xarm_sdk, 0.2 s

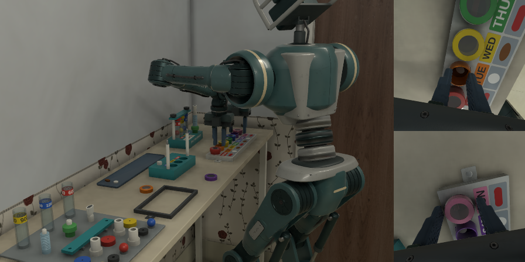R 510 -152 37, -1 0 -100, -84 -53 1, 54. L 376 60 48, 0 -1 -100, -84 -54 0, 24. Base. Camera -983 1131 557, 79 -56 -26, -58 -81 -1
right.set_servo_cartesian([510.3, -151.6, 37.4, 179.6, 0.4, -57.7])
right.set_gripper_position(415)
left.set_servo_cartesian([376.4, 60.0, 48.5, 179.8, -0.2, -57.6])
left.set_gripper_position(185)
base.move(0.0, 0.0, 0.0)

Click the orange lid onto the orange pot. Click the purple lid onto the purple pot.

right.set_servo_cartesian([509.9, -151.3, 40.7, 179.9, 0.4, -57.7])
left.set_servo_cartesian([375.8, 60.1, 49.1, 179.9, -0.3, -57.6])
left.set_gripper_position(235)
base.move(-0.2, 0.0, 0.0)
